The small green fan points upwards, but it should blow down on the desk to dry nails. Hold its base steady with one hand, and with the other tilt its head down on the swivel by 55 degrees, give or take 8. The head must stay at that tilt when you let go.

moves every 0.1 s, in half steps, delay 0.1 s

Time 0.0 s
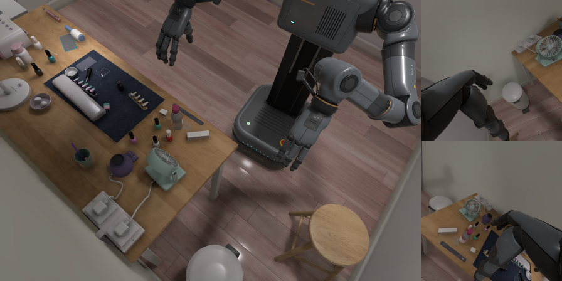C561 R481661422500600500445500417096t517487622i529606624m506607625r482607621e495632529 L564669339499600500555500583096t517513622i529394623m506393625r482393621e655669370

hold
Lt507496501i500497499m500499500
Lt537474501i501488494m500491498r500496499
Lt558444488i503473483m500475493r499487495
Lt549420467i504469477m500467487r497473485
Lt510414454i503477481m500471484r497471480
Lt482437464
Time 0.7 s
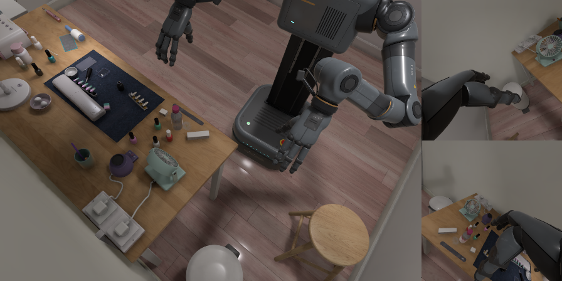C561 R481661422500600500445500417096t517487622i529606624m506607625r482607621e495632529 L564669339499600500555500584064t583445602i532367607m506363615r480372611e655669370

Lt481470484m500490491r499491492
Lt490492497m500496496
Lt497504507i500504503m500521514r501511509
L500500500t491511514i499512510m500579517r506558521
Lt482517516i498521514m500604478r509597493
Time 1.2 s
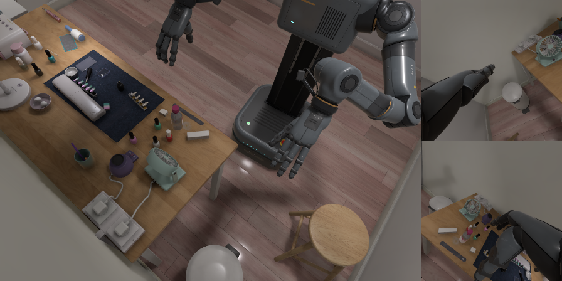C561 R481661422500600500445500417096t517487622i529606624m506607625r482607621e495632529 L564669339499600500555500584020t562403580i532367607m506365616r479367607e655669370

Lt476516512i498516510m500577443r507585451
Lt483511505i499509504m500529447r503542441
Lt492505500i500502500m500503476
Lt497504501i500501500m500500493
Lt498503502i500499499
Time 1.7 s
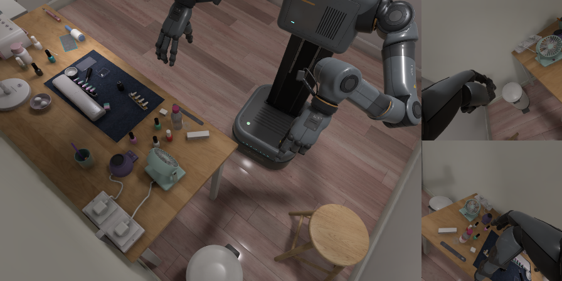C561 R481661422500600500445500417096t517487622i529606624m506607625r482607621e495632529 L564669339499600500555500583000t537421594i529391622m506460566r487463561e655669370

R501500497 Lt498502501
R502498493495502498500
R501496485488506492500
R501494474481508484500 Lt500500499
R501490461473512478500e496520495
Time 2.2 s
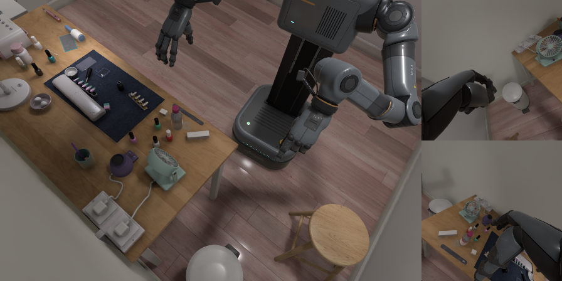C561 R482660418506599492442497419096t517487622i529606623m506607625r482607621e495635529 L564669339499600500555500583000t535423595i529393623m506460565r487463560e655669370

R501486451466516472500e495524493
R502480442462520465500e493532486
R500474436454524457500e493542481
R495464429449526448500e494546485
R490456427444528440500e495550481
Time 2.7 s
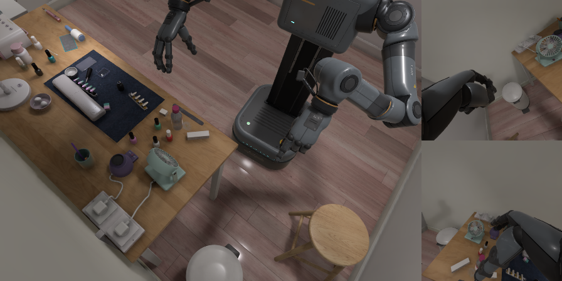C561 R483653401534581452425493434096t517487622i529606623m506607625r482607621e493644525 L564669339499600500555500583000t535423594i529393623m506460565r487463560e655669370

R484450427441528432500e496554472
R476446428438530425500e498560467
R466442431435530415500e500560460
R458444439434528407500e504564454
R446446445431526400500e508564446
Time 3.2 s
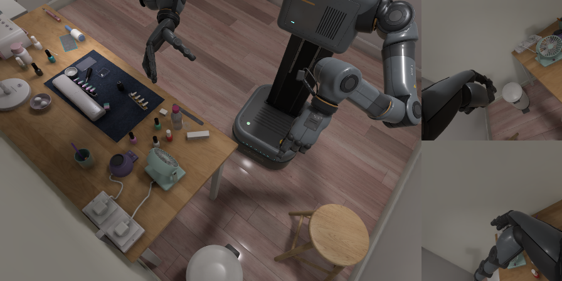C561 R477638382550515415414519452096t517487622i529606623m506607625r482607621e493660514 L564669339499600500555500583000t535423594i529393623m506460565r487463560e655669370

R436456453428524392500e512564440
R426476461425522385500e516562434
R420498468423518379500e522556428
R419528470424518375500e527554422
R422560469423518373500e533546415
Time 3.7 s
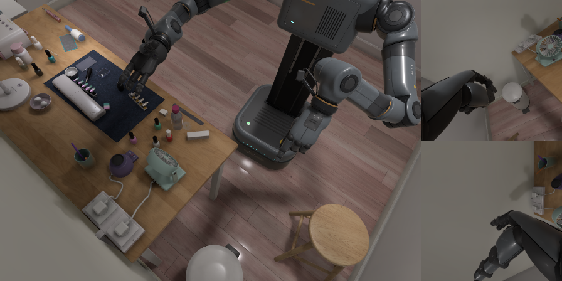C561 R456628372497427432450560438096t517487622i529606623m506607625r482607621e498676495 L564669339499600500555500583000t535423594i529393623m506460565r487463560e655669370

R423584464424516368500e534532407
R428590454427512365500e530512402
R441590445433508369500e524494404
R464594437440508377500e524482408
R491600429446510382500e527474411
